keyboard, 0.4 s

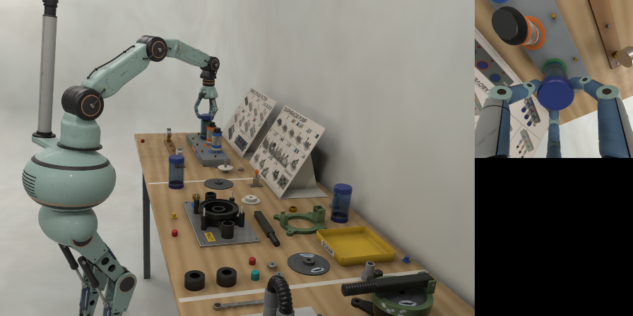R -122 489 2213, -1 100 -1, -69 0 72, 51, tips 0 -31 146, 32 17 146, -28 16 146. Base. Camera 641, 2 30 95, 100 -5 0

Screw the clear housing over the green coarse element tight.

> e50 x15
